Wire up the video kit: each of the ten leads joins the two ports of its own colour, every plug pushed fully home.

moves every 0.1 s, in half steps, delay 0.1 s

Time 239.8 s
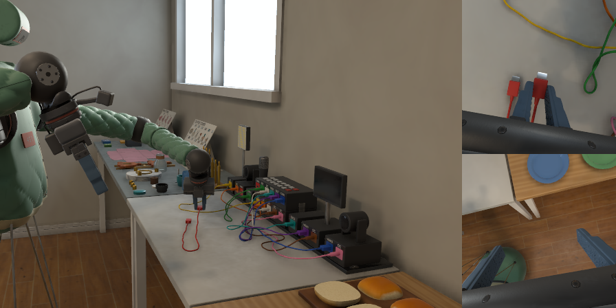C510 R439551462539591515536500407110e318539386 L475622669503591542600500494019e400557748

L525478605500554500500e429456547
L527482603500552500500
L529484607500554500500
L531486604500554500500
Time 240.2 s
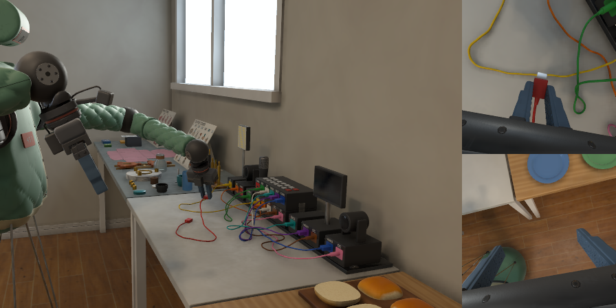C510 R439551462539591515536500407110e318539386 L481618691517591537590501457019e384548759

L534488603498554499500e429476530
L535494605498554499500e439480523
L537498603500552500500e447486519
L539504603501552498500e458488514
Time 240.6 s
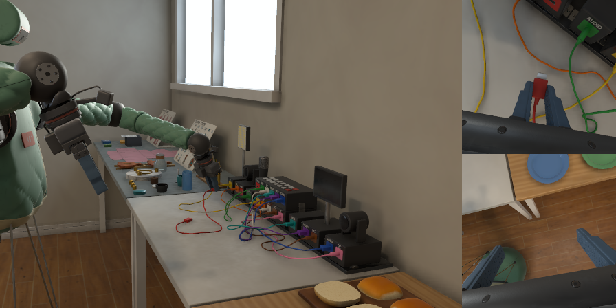C510 R439551462539591515536500407110e318539386 L488616712530591527567500425019e368543766

L541508594501548498500
L540524574500534500500
L538540547500520500500
L532540523501510498500
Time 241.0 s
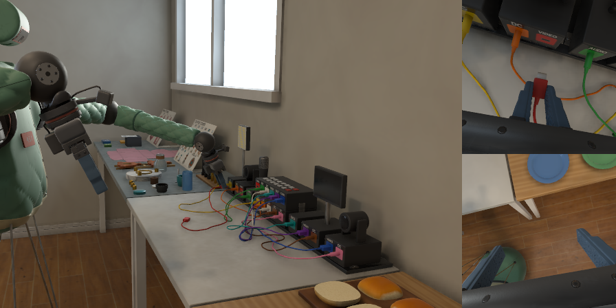C510 R439551462539591515536500407110e318539386 L497619732537591516539500408019e362542768

L526530512
L514514505
hold
hold
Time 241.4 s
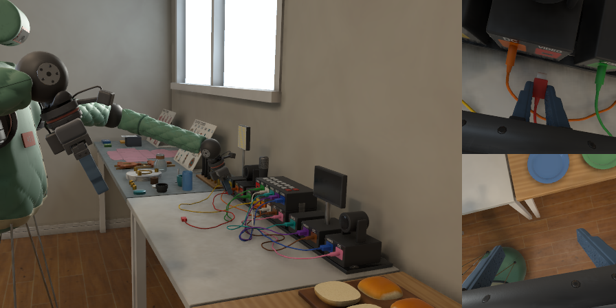C510 R439551463539591515536500407110e318539386 L503626736539591515535500406019e366545767

hold
hold
hold
L500498500
